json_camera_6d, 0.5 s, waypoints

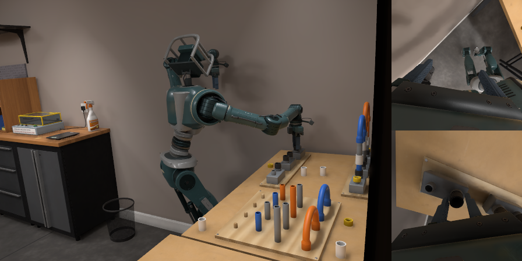R 569 89 1851, 8 98 19, 5 19 -98, 39. L 129 -284 2128, 8 98 20, 7 19 -98, 110. Base. Camera 585, -8 -98 -21
{"right": {"position": [0.569, 0.089, 1.851], "rotation": [0.996, -0.088, 0.033, 0.049, 0.189, -0.981], "gripper": 0.039}, "left": {"position": [0.129, -0.284, 2.128], "rotation": [0.994, -0.091, 0.055, 0.072, 0.195, -0.978], "gripper": 0.110}, "base": [0.000, 0.000, 0.000]}

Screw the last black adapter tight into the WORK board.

{"right": {"position": [0.569, 0.089, 1.851], "rotation": [0.436, -0.208, 0.876, 0.897, 0.017, -0.442], "gripper": 0.039}, "left": {"position": [0.129, -0.284, 2.128], "rotation": [0.994, -0.091, 0.055, 0.072, 0.195, -0.978], "gripper": 0.110}, "base": [0.000, 0.000, 0.000]}
